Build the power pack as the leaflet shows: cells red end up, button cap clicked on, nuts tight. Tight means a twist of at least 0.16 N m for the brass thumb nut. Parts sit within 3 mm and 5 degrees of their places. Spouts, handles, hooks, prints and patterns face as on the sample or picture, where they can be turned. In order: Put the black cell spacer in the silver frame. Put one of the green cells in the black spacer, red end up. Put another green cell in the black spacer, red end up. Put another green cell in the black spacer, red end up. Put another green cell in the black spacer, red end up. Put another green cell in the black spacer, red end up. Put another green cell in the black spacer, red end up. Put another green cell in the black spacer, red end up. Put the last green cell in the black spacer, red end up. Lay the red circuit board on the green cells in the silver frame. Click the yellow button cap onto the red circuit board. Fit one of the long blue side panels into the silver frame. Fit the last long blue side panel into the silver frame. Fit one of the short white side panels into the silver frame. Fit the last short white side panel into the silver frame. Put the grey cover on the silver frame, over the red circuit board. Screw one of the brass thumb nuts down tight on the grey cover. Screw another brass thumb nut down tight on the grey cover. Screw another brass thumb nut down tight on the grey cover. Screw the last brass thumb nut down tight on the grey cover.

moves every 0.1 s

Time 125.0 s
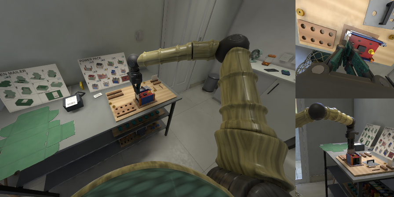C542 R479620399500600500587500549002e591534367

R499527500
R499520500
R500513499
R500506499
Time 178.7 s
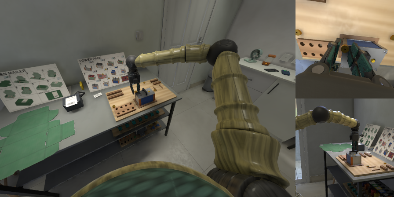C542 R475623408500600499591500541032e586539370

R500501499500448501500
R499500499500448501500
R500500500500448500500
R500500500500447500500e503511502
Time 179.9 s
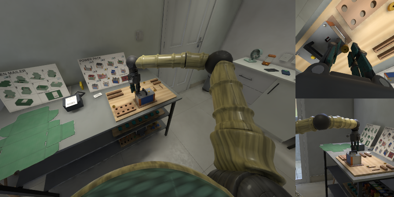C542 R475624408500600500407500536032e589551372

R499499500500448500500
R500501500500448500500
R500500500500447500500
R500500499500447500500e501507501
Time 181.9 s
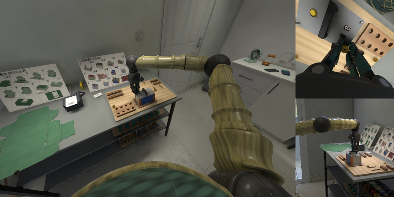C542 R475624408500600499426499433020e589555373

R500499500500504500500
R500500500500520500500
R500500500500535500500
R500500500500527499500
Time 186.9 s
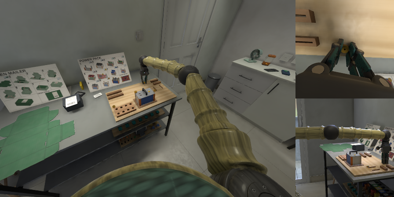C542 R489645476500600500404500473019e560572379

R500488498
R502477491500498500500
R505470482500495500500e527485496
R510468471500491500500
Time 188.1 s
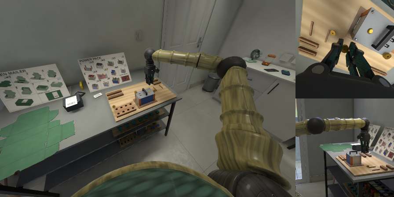C542 R504618431499600502425500434019e604555368

R516491450498486500500
R515495452498486500500
R514498454499486499500
R511504464499489499500
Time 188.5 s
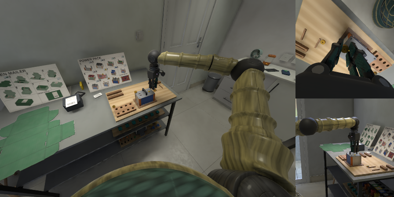C542 R511617411499600501439500420019e618555360

R508509475499493500500
R504510488
R501507496499499500500
R499504499
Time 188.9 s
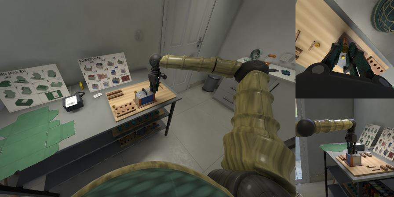C542 R512620407499600500443499418019e622556358

hold
hold
hold
R499502500
R499504499
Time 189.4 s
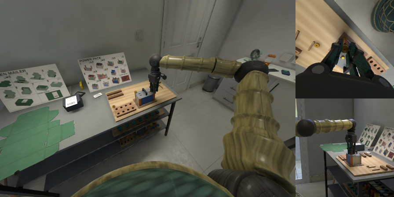C542 R512621407499600499443499418019e622557358

R500504499
R500503499
hold
R499502500
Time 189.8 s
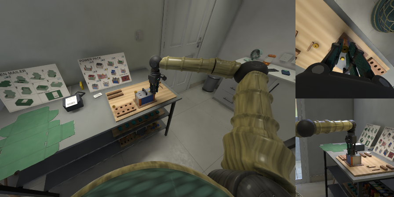C542 R512622406499600499443499418019e622557358

R499502500
R500502500
hold
R499501500
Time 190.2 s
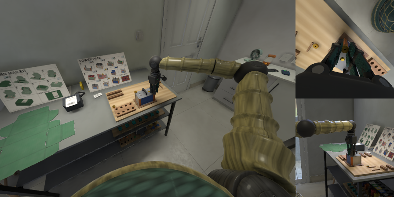C542 R512623407499600499443499418019e622557358

hold
R499500499
hold
hold
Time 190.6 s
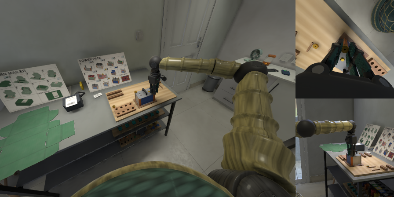C542 R512623407499600499443499418019e622557358

R499500499500522500500e501503500
R499500499500544500500
R499500499500552500500
R499500499500552500500
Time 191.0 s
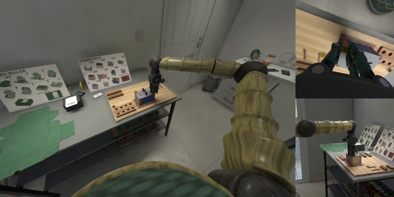C542 R512623407499600499410499456019e622557358

R499500499500552500500e499497500
R499500499500552500500
R499500499500552500500
R499500499500552500500e499497500
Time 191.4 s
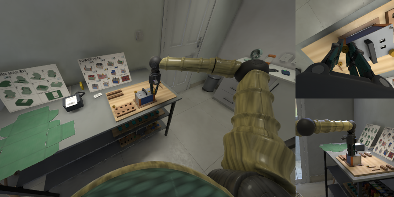C542 R512623407499600500405499531019e622555358

R499500499500552500500
R499500499500552500500
R499500499499552500500
R499500499499552500500e499498500
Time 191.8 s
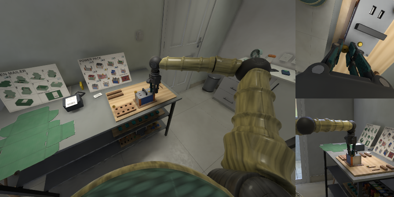C542 R512623407499600500454500589019e622553358

R499500499500552500500
R499500499500552500500
R499500499499552500500
R499500499499552500500e499497500
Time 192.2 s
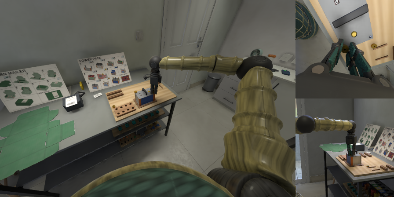C542 R512623407499600500530501596019e621551358

R499500499500552500500
R499500499500552500500
R499500499500552500500e499497500
R499500500500552500500
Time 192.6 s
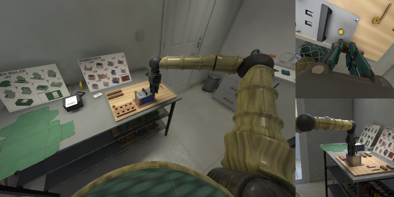C542 R512623407499600500588501547019e621549357

R499500500500552500500
R499500500500552500500
R499500500500552500500e500496499
R499500500500549500500
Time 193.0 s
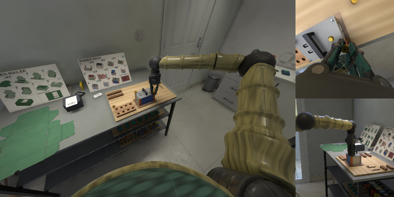C542 R513624407499600500596500473019e620547357

R499500500500531500500
R499500500500511500500
hold
hold
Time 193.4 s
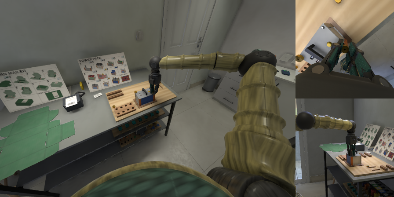C542 R512624407499600500585500447019e620546357

R499500500500500500513
hold
hold
hold
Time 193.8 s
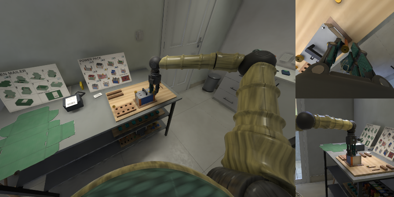C542 R512624407499600500585500447033e620546357

R500499499500496500500
R499499499500478500500
R499500500500459500500
R500500500500450500500e502508501
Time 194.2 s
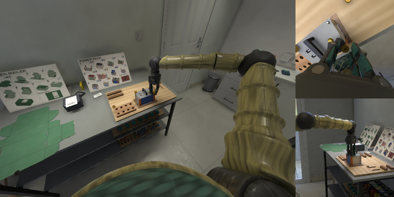C542 R512623407499600500597501476033e620546357

R500500500500448500500
R500500499500448500500
R500500499500448500500e501507501
R499500499500448500500
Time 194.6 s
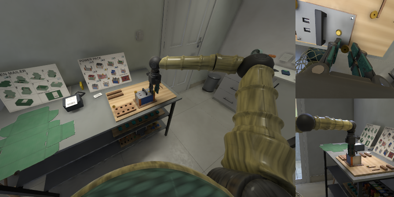C542 R512624407499600499586501551033e621550358

R500500500500448500500
R500500500500448500500
R500499500500448500500e501507501
R499499500500448500500
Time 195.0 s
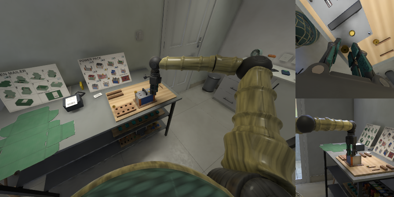C542 R512624407499600499526501597033e621552358

R500500500500448500500
R499500499500448500500
R499499499500448500500e500506501
R499499499500448500500
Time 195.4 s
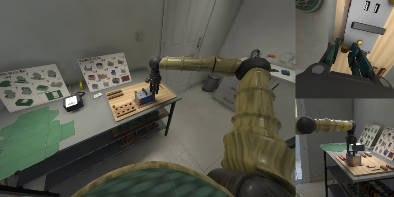C542 R512623407500600499451500587033e621554358

R500500500500448500500
R500500500500448500500e500506501
R500500499500448500500
R500500500500448500500
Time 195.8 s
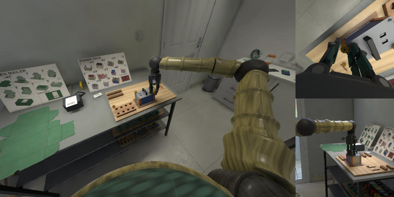C542 R512623406500600499404500528033e622556358

R499500500500448500500
R499500500500448500500e500505501
R499500500500448500500
R500499500500448500500
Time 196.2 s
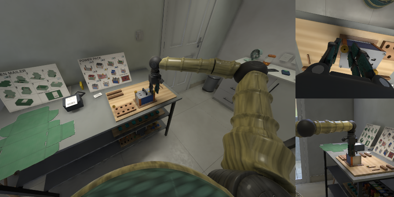C542 R512624407499600499412499452033e622557358

R500499499500452500500
R499500499500470500500e502506500
R499500499500489500500
R500500500
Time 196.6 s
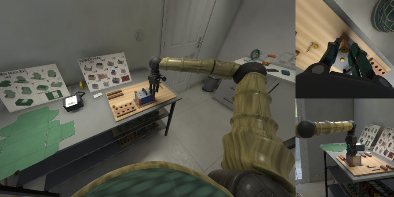C542 R512624406500600499443499418033e622559359

R500499500500500500467
hold
hold
hold
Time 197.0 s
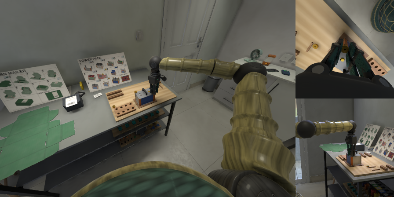C542 R512623407500600499443499418020e622559359

R499500499500504500500
R499500499500522500500
R499500499500541500500
R499500499500550500500
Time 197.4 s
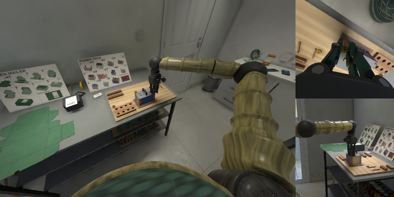C542 R512623407499600499420499440020e622558358

R499500499500552500500
R499500499500552500500e499497500
R499500499500552500500
R499500499500552499500e500499500
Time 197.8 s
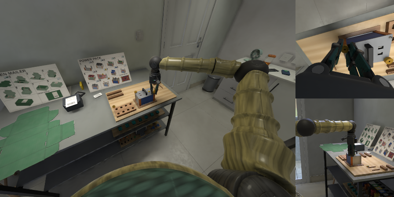C542 R512624407499600499401499512019e622556358

R499500499500552499500
R499500499500552500500
R499500499500552500500
R499500499500552500500
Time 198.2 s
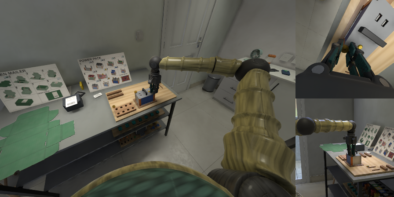C542 R512623407499600500438500578019e622554358

R499500499500552500500e499498500
R499500499500552500500
R499500499500552500500
R499500499499552500500
